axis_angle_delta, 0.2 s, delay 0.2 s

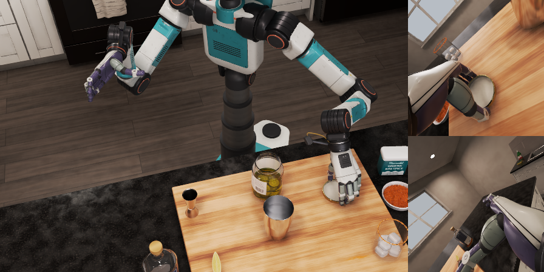R 570 -75 345, 43 89 -16, 90 -43 2, 93, tips 15 -37 105, 21 130 99, 4 132 103, -13 132 99, -32 124 77. L 386 565 52, 0 0 -100, -69 -73 0, 79, tips 15 -1 122, 21 -95 121, 4 -94 123, -12 -90 120, -28 -90 104. Camera 1380 783 1380, -55 -39 -74, -52 85 -5

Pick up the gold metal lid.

right position: -0.2 0.6 -0.1; rotation: -0.11 0.99 0.00 2.9; thumb: 0.0 0.5 0.3; index: 0.0 -0.5 0.5; middle: 0.0 -0.5 0.5; ring: 0.0 -0.5 0.5; little: 0.2 -0.4 0.6
left position: 0.1 0.0 1.0; rotation: 0.80 -0.59 0.03 0.2; gripper: 6.3; thumb: 0.1 -1.9 -0.1; index: -0.1 1.0 0.2; middle: 0.0 0.9 0.0; ring: 0.0 0.4 0.0; little: 0.0 0.2 0.1
